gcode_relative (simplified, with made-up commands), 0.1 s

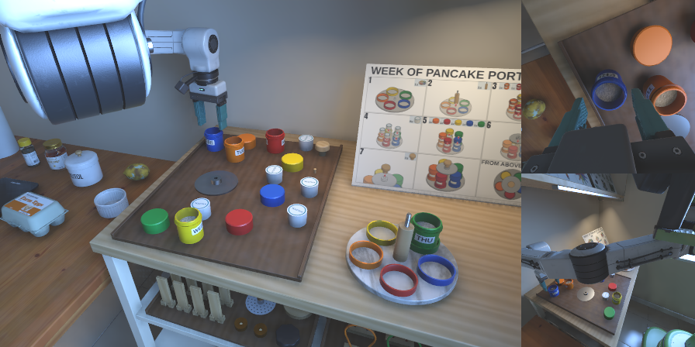R 916 190 94, 0 0 -100, -17 -99 0, 64. Base. Camera 51 -287 531, 79 31 -54, 33 -94 -5

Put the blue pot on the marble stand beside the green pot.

G91 G1 X-0.5 Y0.0 Z-1.7
